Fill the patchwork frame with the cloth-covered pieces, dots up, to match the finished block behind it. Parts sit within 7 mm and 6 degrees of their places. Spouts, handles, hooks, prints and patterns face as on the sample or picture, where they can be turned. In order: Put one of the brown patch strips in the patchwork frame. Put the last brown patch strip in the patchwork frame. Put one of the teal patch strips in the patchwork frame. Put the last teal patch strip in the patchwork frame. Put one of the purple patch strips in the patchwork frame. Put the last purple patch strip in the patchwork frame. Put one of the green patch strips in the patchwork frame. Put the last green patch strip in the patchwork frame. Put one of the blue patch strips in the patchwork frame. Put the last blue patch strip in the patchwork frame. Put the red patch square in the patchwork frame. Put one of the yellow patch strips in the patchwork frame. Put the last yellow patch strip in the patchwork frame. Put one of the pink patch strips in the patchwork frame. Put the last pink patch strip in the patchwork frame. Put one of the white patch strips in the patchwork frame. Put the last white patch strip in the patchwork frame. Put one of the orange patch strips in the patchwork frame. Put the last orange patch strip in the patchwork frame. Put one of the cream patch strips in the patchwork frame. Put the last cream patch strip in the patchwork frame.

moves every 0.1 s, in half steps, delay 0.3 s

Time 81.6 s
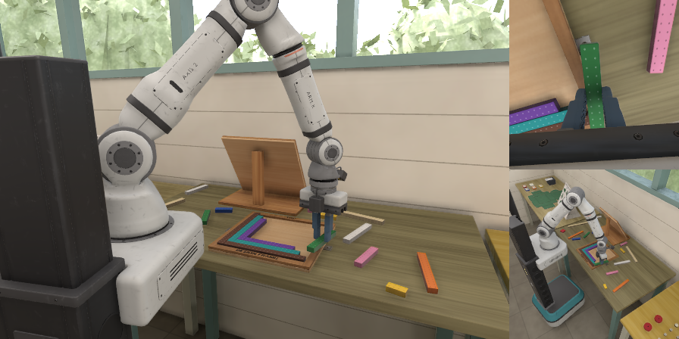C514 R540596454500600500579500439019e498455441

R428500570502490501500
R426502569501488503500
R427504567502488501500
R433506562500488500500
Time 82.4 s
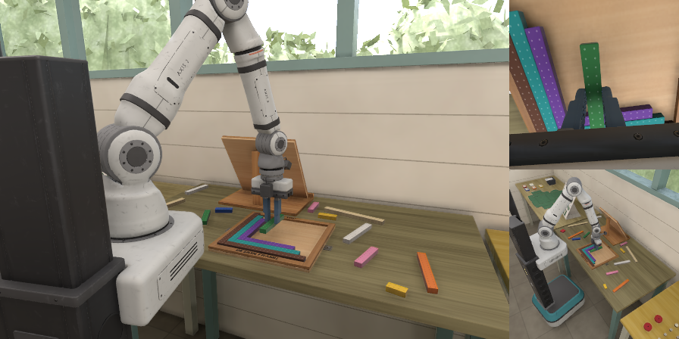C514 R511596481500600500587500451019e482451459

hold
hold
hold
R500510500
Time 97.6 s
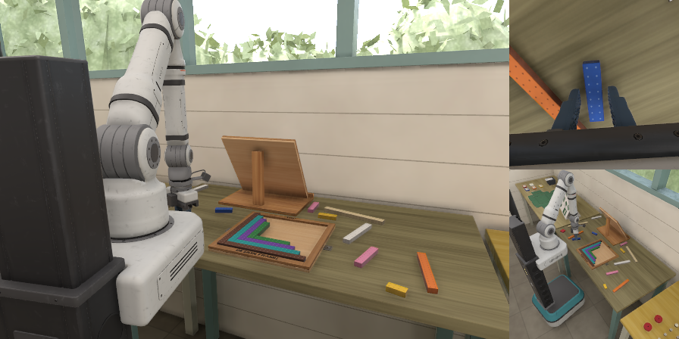C514 R444607496500600500568500426034e442455486

hold
hold
hold
hold
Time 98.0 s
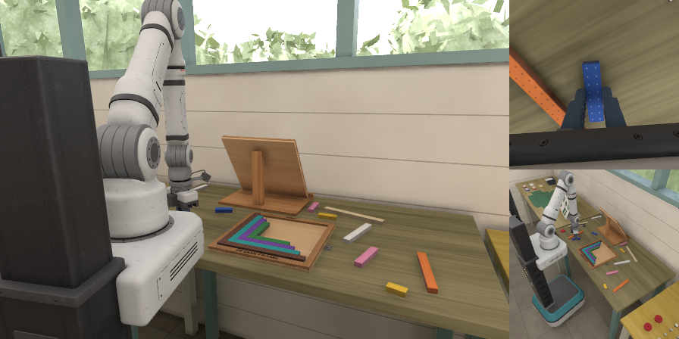C514 R444607496500600500568500426020e442455486

R500488500
R502476501
R510466499500496500500
R522464495500494500500
R546464491500490500500
R567468488500486500500
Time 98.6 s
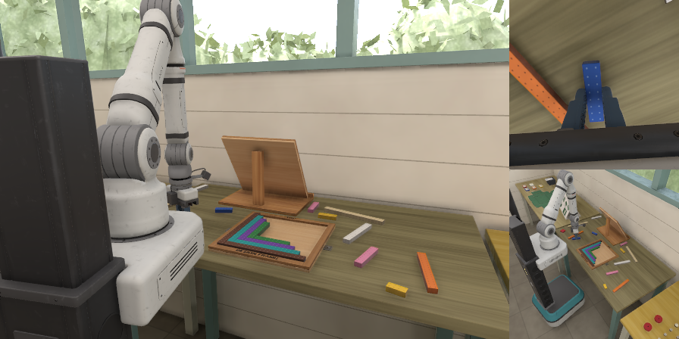C514 R444604496500600500568500426019e442453484

R588476484500486500500
R601484483500486500500
R606492482498486499500
R608496483498484499500
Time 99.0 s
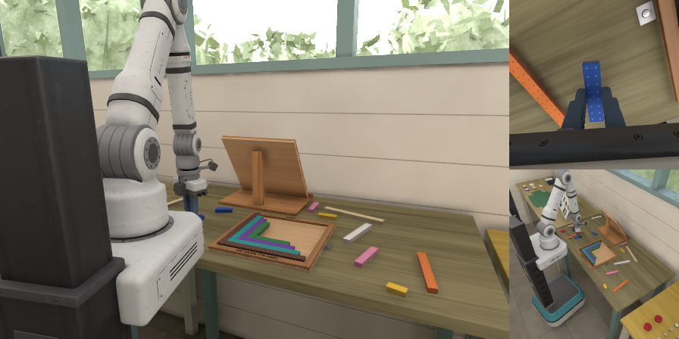C514 R452597494500600500573500431019e448448475

R608500483499484497500
R608500483501486498500
R606502482501486498500
R604504481498484499500
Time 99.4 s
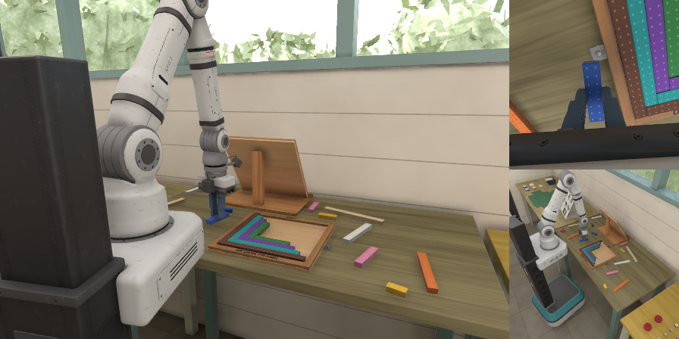C514 R473595491499600499580500439019e461447469

R595508484498484499500
R580508486498486499500
R556508490500488500500
R535504494501490498500
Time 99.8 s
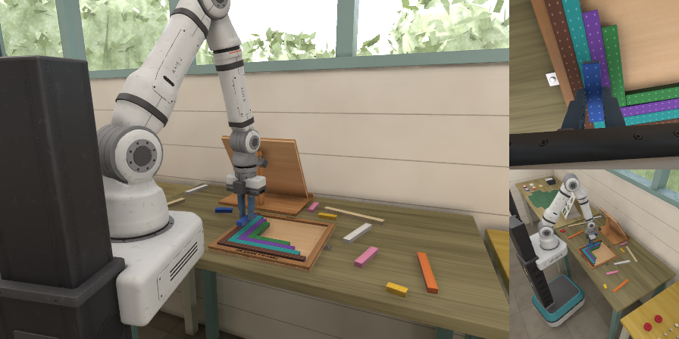C514 R495595487499600500586501448019e474449464

R515502498
hold
R500500500
R500500500
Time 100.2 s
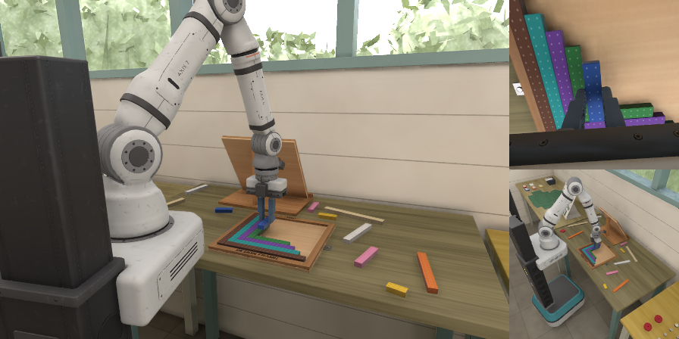C514 R508597485499600500590501456019e482452462

R500502500
R499510502
R499520502
R500524500
R500522500
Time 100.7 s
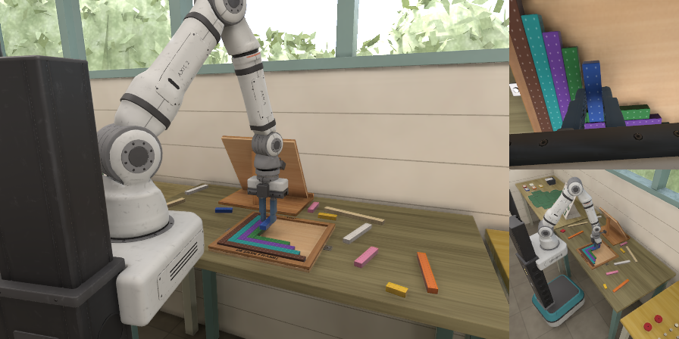C514 R508597485500600500590500457019e482452462

R500518500
R496514500
R492508497
R489502495
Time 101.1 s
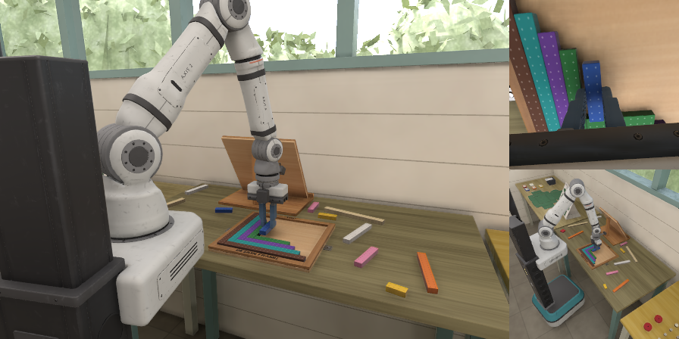C514 R508601485500600500590500457019e485455464

R489500495
R489500495
R496500500
R502500501499500502510
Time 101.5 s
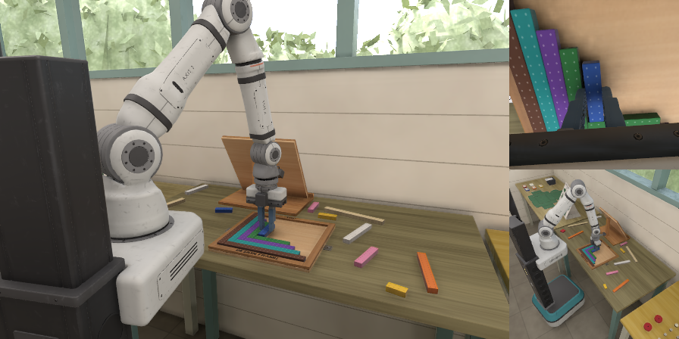C514 R507604485500600500590500457019e485457465

R503500502499500502508
R502500501
hold
hold
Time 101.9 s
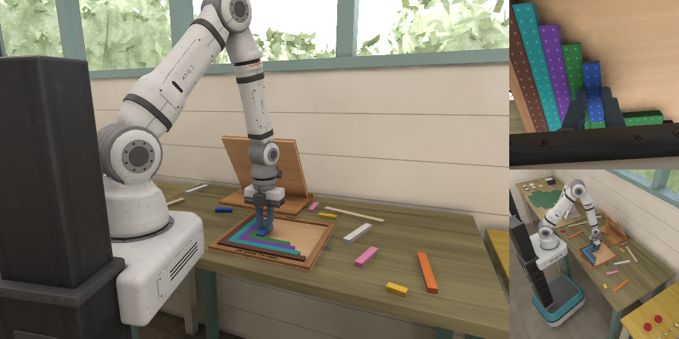C514 R506604484500600500590500457020e485456465

hold
R496480507500508500500
R490462515500518500507
R480460528500526500500
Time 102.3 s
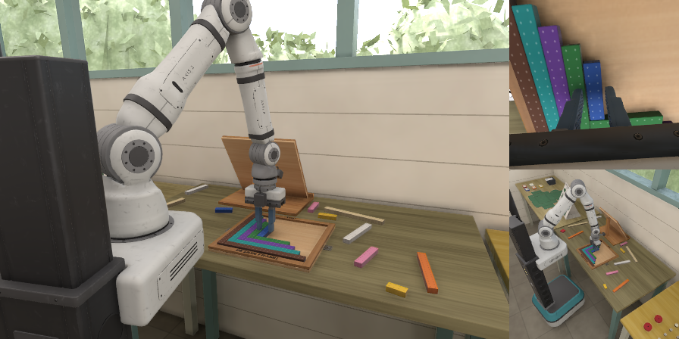C514 R506604485499600500590500457027e485457465

R473472540500532500500
R465482556500536500500
R460488564500536500500
R457494565500536500500
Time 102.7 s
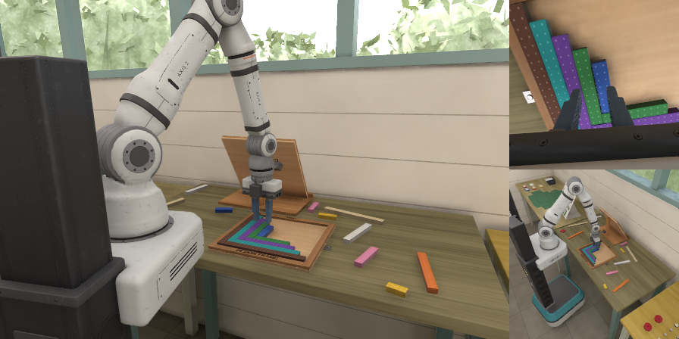C514 R504598488500600500585500447032e480453464

R458498566500536500500
R457500565502536501500
R456498567502536501500
R457498568500538500500
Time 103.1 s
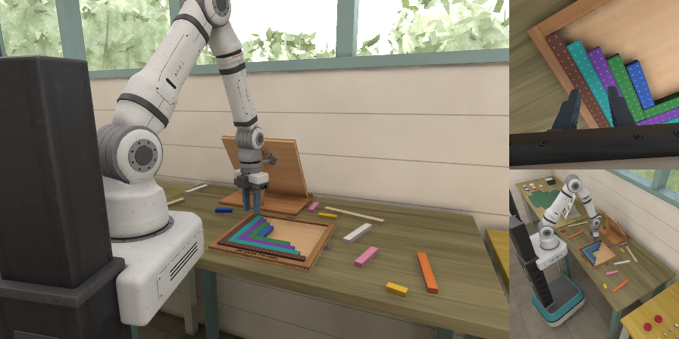C514 R495595502500600499566499425034e473452470

R457500568500538500500
R458500566502536501500
R457500565502536501500
R457496565500536500500
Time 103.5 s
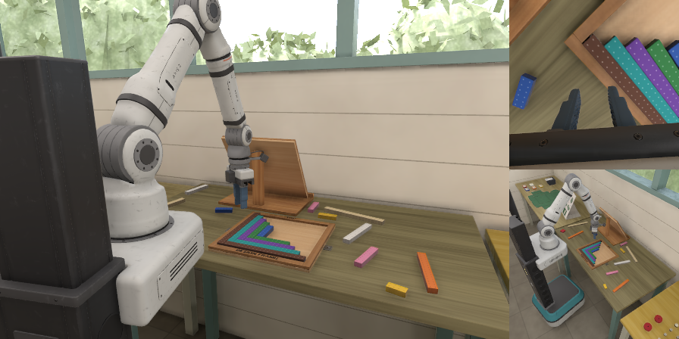C514 R487595514500600499547499412034e466454477

R457496565500536500500
R463492559502536501500
R467492548502536501500
R477494533500530500500
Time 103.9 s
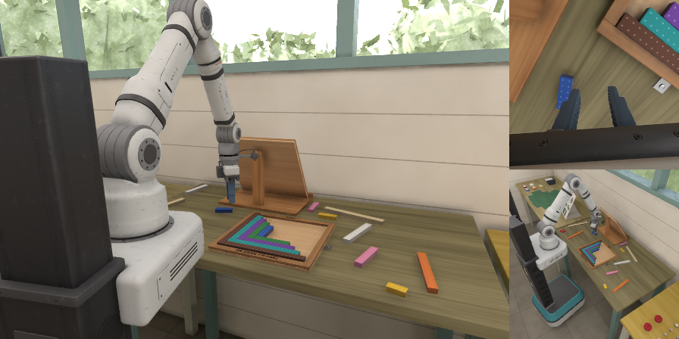C514 R477595529500600499519499402034e460457483

R487496520500522500500
R494498510500512500500
R498498503
hold
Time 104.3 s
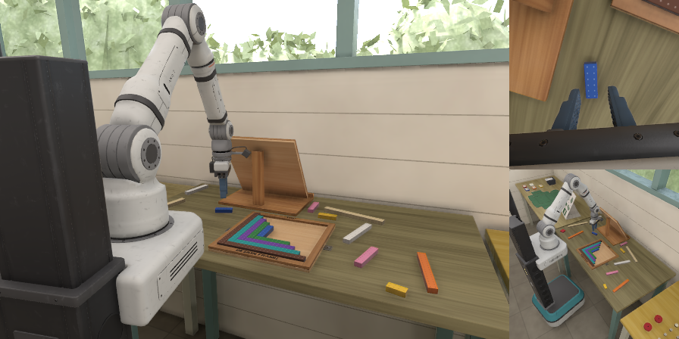C514 R471594538500600499495499400034e456459487

hold
hold
hold
R501512498
R501526498
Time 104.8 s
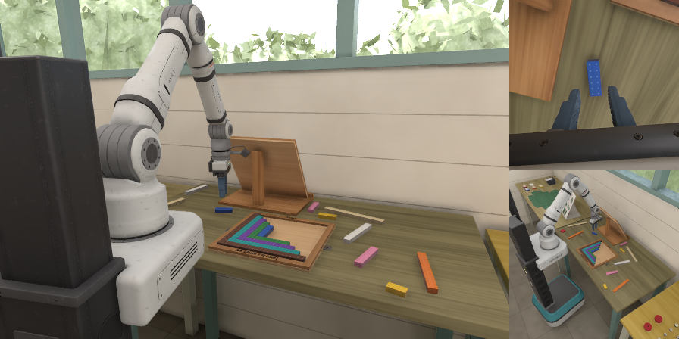C514 R471593539500600499492499400034e455459488

R500542500
R499550502
R500546500
R500536500
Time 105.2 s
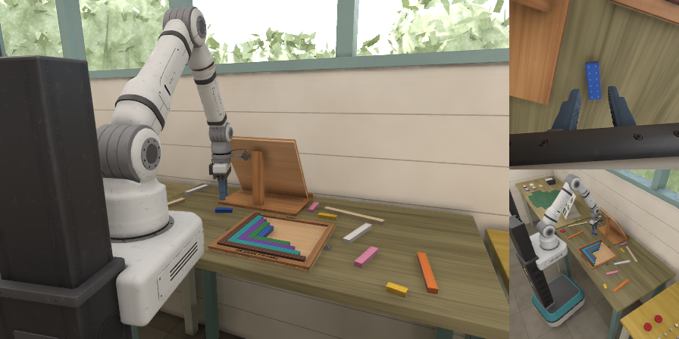C514 R471596539500600499492499400034e456461489

R501522498
R500512500
hold
hold
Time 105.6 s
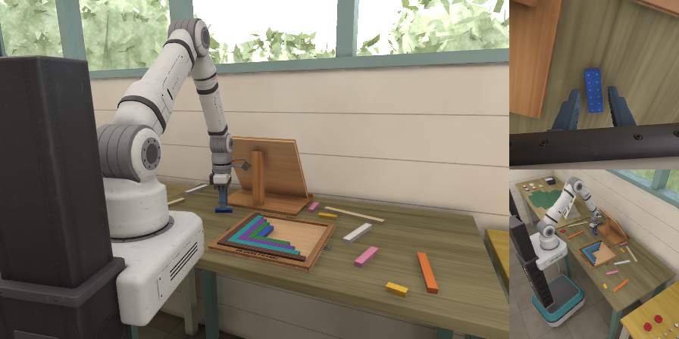C514 R471605539500600499492499400034e457466494

R500500500502500501466
hold
hold
R498500499
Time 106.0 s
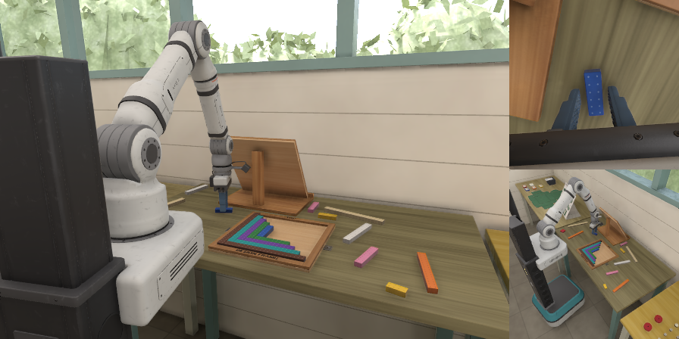C514 R471607539500600499492499400034e457468495

hold
hold
hold
hold
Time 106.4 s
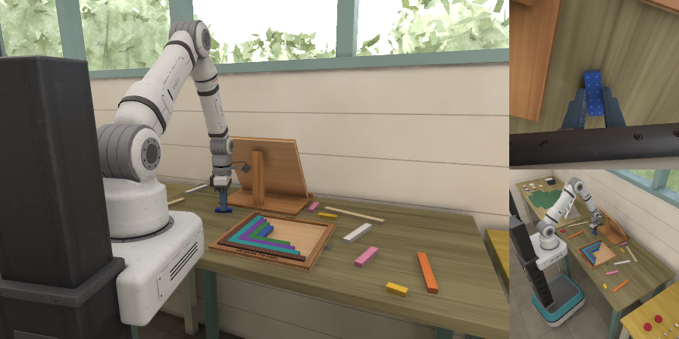C514 R471607539500600500492500400019e458467495

R500488500
R501476498
R506466490500504500500
R513462480500506500500
R526464462500508500500
R538468443498512499500
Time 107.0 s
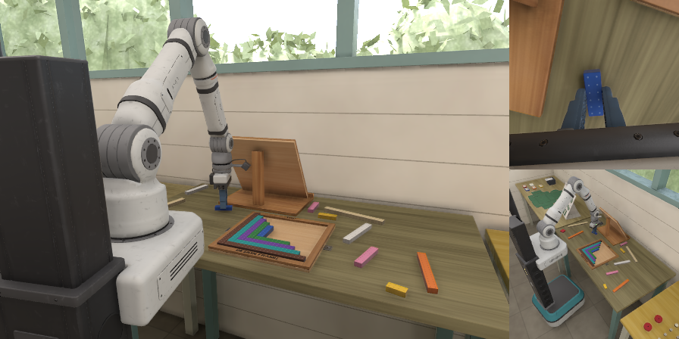C514 R471605539500600500492500400019e457466494

R551474423498514499500
R557482413500512500500
R560492408500512500500
R562498409498512499500
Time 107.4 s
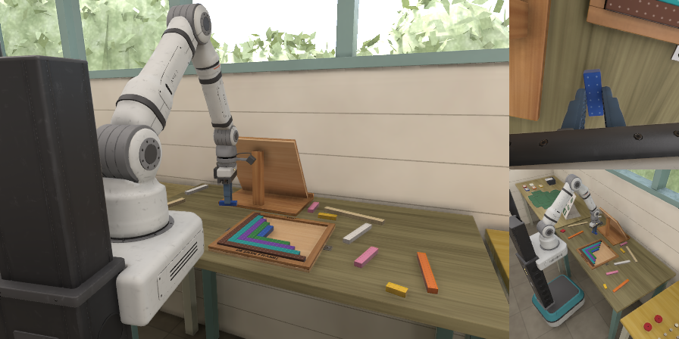C514 R476598532500600500486500401019e459459486

R561500411498512499500
R560500408500512500500
R560500408500512500500
R560500408498512499500
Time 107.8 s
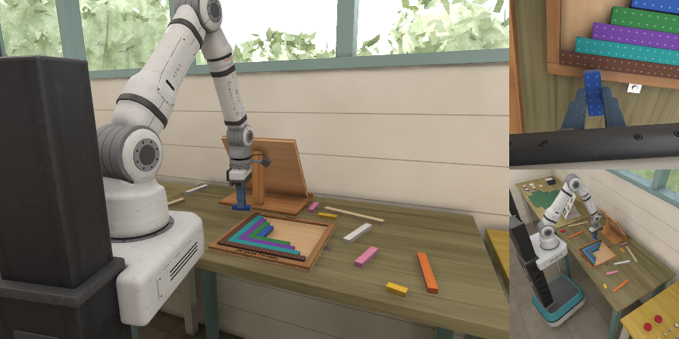C514 R490595511500600500476500403019e467454476

R559502410498512499500
R559504410498514499500
R554506418498514499500
R545506432498512499500
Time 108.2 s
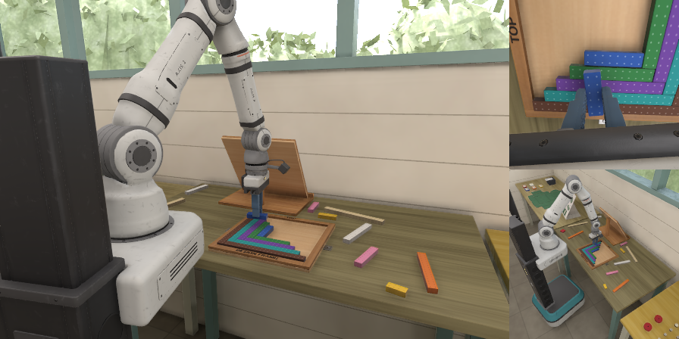C514 R502595492499600500468500405019e476451466

R532506454500510500500
R521504471500508500500
R509502486
R502500497
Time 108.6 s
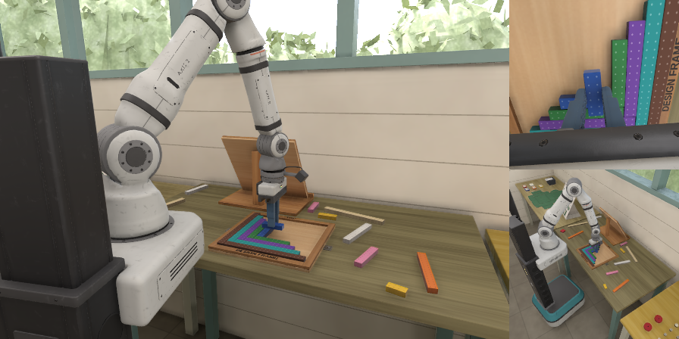C514 R513597476499600500459500409019e484451457

R500500500
hold
R500502500
R500510500
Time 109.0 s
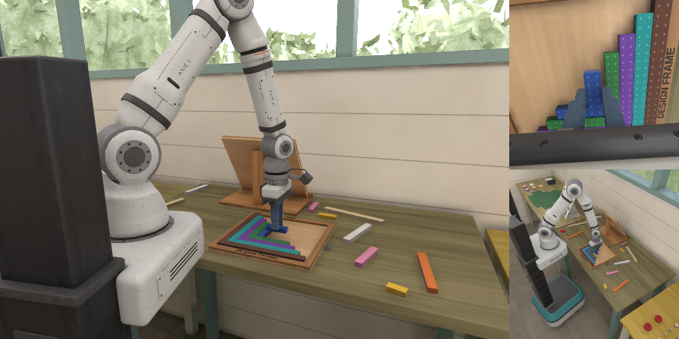C514 R514597474499600500457500410019e486452455

R501520498
R501524498
R502522501
R498518499
R496514500
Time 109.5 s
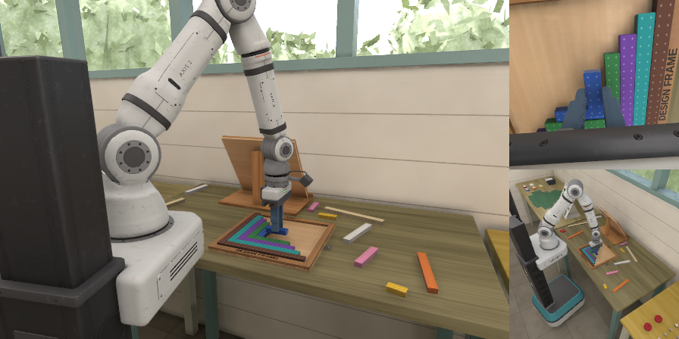C514 R514599473499600500457499410019e488453456

R492508497
R489504495
R487500494
R489500495
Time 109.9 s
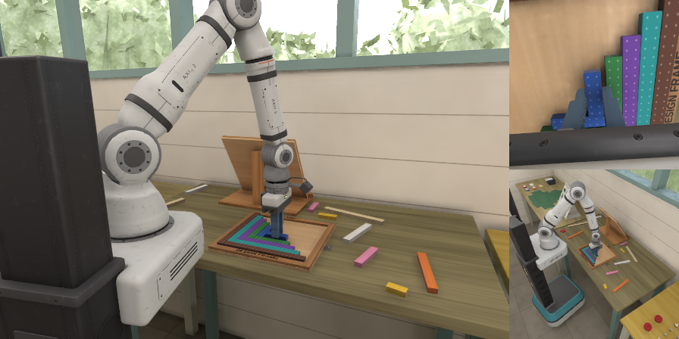C514 R514603473499600500457500410019e490456457

R496500500
R502500501500500500510
R503500499500500500508
hold
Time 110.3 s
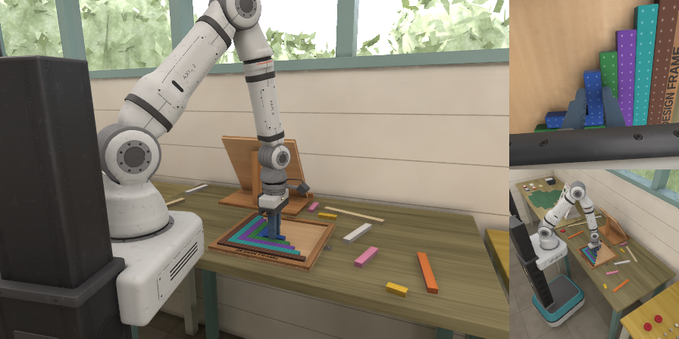C514 R512604473500600500457500410019e490456458

hold
hold
hold
R491480506500498500500
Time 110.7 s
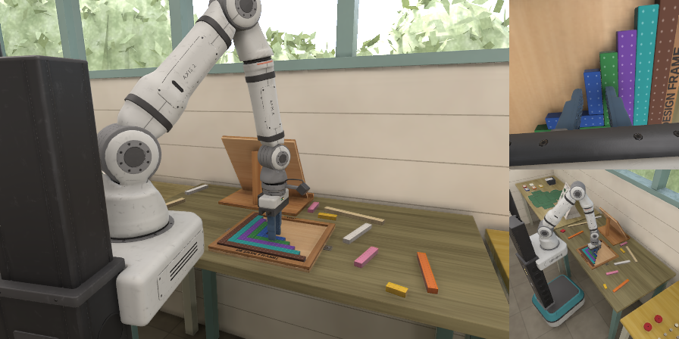C514 R512604473500600500457500410027e490456458

R479462515500496500528
R458460526500494500500
R437472536500492500500
R419482546500492500500
R409488551500492500500
